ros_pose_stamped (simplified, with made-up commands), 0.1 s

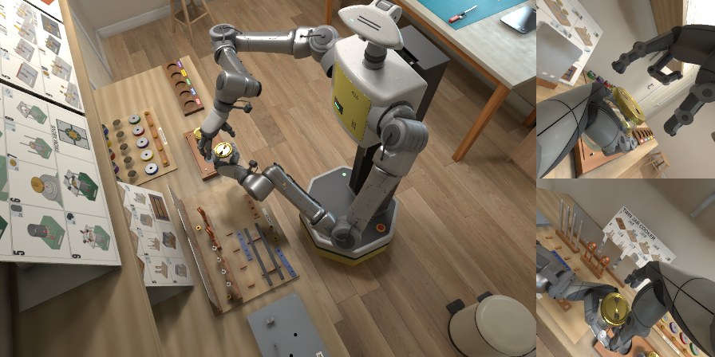R 584 -87 1098, -3 0 -100, 96 29 -2, 104, tips 9 -9 133, 26 111 135, 7 112 135, -10 43 71. L 571 -127 1030, -26 -96 -9, -96 26 0, 20, tips 14 -21 134, 25 -64 130, 4 -51 128, -12 -58 127. Base. Camera 652 682 2061, -14 -50 -85, -91 40 -8
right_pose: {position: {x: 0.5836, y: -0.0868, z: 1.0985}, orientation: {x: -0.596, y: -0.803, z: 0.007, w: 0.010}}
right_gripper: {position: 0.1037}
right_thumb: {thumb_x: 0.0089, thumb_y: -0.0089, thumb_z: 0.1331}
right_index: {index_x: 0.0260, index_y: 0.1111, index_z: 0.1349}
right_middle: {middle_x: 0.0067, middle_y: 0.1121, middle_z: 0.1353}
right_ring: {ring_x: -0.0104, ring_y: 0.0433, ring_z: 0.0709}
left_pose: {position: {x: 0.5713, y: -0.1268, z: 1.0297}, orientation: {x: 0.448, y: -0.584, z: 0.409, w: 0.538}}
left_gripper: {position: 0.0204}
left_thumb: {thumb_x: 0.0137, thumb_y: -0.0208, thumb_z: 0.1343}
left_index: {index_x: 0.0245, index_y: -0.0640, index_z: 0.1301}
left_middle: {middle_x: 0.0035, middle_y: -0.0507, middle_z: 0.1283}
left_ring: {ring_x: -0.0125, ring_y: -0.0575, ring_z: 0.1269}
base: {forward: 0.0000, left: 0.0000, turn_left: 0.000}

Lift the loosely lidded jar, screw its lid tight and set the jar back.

right_pose: {position: {x: 0.5827, y: -0.0869, z: 1.0965}, orientation: {x: -0.571, y: -0.821, z: 0.008, w: 0.010}}
right_gripper: {position: 0.0860}
right_thumb: {thumb_x: 0.0109, thumb_y: 0.0021, thumb_z: 0.1341}
right_index: {index_x: 0.0260, index_y: 0.1011, index_z: 0.1359}
right_middle: {middle_x: 0.0067, middle_y: 0.1031, middle_z: 0.1353}
right_ring: {ring_x: -0.0107, ring_y: 0.0431, ring_z: 0.0706}
left_pose: {position: {x: 0.5711, y: -0.1267, z: 1.0300}, orientation: {x: 0.449, y: -0.585, z: 0.409, w: 0.538}}
left_gripper: {position: 0.0052}
left_thumb: {thumb_x: 0.0179, thumb_y: -0.0502, thumb_z: 0.1295}
left_index: {index_x: 0.0240, index_y: -0.0568, index_z: 0.1282}
left_middle: {middle_x: 0.0055, middle_y: -0.0438, middle_z: 0.1238}
left_ring: {ring_x: -0.0111, ring_y: -0.0510, ring_z: 0.1243}
base: {forward: -0.0001, left: 0.0000, turn_left: 0.000}
